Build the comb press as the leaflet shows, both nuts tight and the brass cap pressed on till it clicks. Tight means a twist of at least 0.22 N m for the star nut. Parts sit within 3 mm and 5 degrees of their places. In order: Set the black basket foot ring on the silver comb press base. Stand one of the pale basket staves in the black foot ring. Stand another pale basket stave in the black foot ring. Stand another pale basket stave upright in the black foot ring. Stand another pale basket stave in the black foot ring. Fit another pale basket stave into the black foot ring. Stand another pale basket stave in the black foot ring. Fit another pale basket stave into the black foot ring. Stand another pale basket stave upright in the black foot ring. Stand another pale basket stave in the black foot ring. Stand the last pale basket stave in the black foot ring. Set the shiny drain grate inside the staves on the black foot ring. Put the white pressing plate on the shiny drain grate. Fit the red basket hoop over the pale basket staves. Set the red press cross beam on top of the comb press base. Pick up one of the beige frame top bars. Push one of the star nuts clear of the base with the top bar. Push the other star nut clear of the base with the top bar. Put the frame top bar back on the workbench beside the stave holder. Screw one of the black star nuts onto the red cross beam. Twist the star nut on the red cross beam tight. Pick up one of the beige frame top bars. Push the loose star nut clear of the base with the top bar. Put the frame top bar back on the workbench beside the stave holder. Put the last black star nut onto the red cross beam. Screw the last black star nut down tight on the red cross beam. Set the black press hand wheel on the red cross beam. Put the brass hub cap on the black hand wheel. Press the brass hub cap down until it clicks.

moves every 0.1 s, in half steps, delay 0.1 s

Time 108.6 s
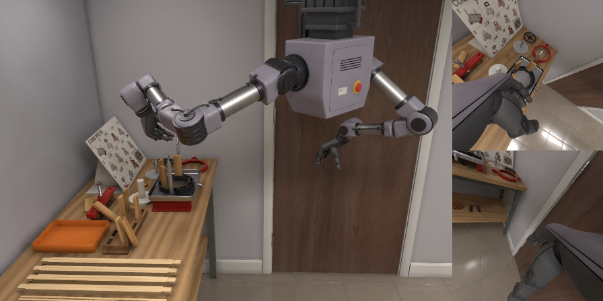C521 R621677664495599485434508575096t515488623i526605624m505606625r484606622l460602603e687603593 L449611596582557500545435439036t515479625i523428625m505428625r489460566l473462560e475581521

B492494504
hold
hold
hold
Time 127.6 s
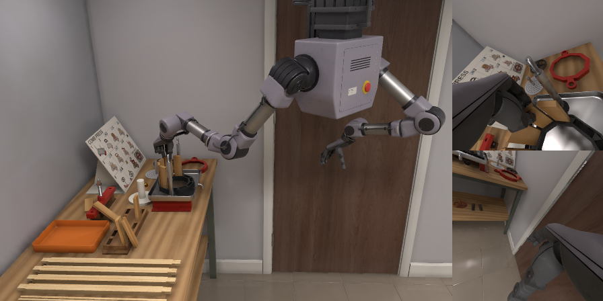C521 R625677663495599484433508574096t515488623i526605624m505606625r484606622l460602603e693603593 L431659652500600501550501413005t515465624i521445625m505446625r488457555l472460551e506621583

L500498500t499500500i500500501m500499500
Lt499501500i500500499
Li500500499
Lt500500499i500499499m500500499
L500498500t500502499i500497500m500497499
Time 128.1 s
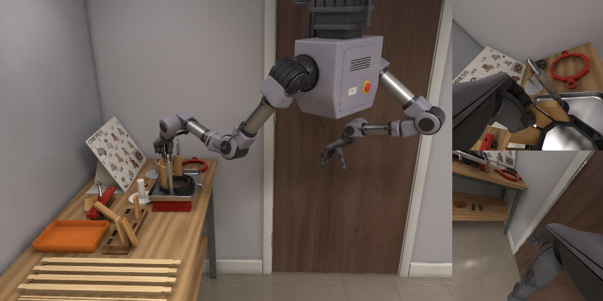C521 R625677663495599484433508574096t515488623i526605624m505606625r484606622l460602603e693603593 L431659652500600501550501413009t515468625i521444625m505444626r488457555l472460551e506621583

L500490500t500506499i501492500m500491499r500501503l500501502
L500480497t500509500i501490500m500488500r500502506l501502505
L492468487501498506500t500510501i501489501m500488501r500502508l501502506
L486460472499496514500t500510501i501489501m500489501l500501505
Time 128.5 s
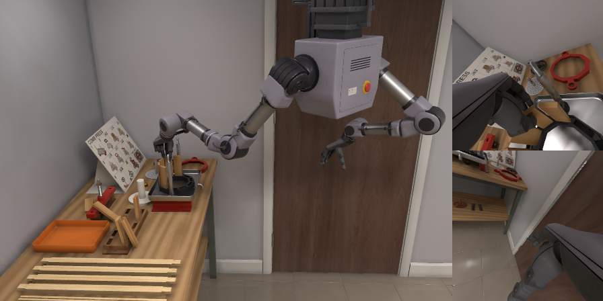C521 R625677663495599484433508574096t515488623i526605624m505606625r484606622l460602603e693603593 L431657651500600501550501413022t515473624i522436625m505436625r488459558l473461553e506620583

L477460445496492525500t500510500i501489500m500489500r500500504l500500503
L466466422496488535500t500510500i501489500m500489500l500500502
L461478405496484542500t500509500i501491500m500491500r500500502
L462486398494484548500t500505500m500495500
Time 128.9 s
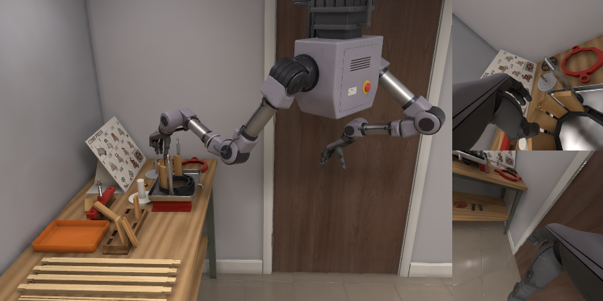C521 R625677663495599484433508574096t515488623i526605624m505606625r484606622l460602603e693603593 L425649641483599500554509416049t515485624i523422625m505422626r489460565l473462558e507624574

L467492395494486548500t500501500
L470498390494488548500
L476504389491490546500
L485510391490494540500
